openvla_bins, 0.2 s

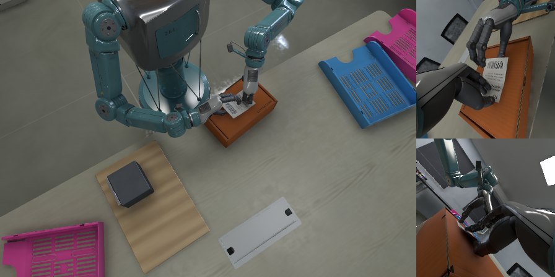R 85 -120 976, 78 -2 63, 52 -54 -66, 47, tips 16 15 122, 21 77 125, 4 78 125. L 142 -168 1015, 0 27 96, 0 -96 27, 16, tips 15 -31 124, 21 -63 125, 4 -62 126. Base. Camera 1744, 0 -33 -94

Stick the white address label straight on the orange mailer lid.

128 127 127 128 128 128 157 128 127 128 128 128 128 128 128 128 128 128 128 128 128 128 54 128 128 128 128 128 128 128 128 128 128 128 128
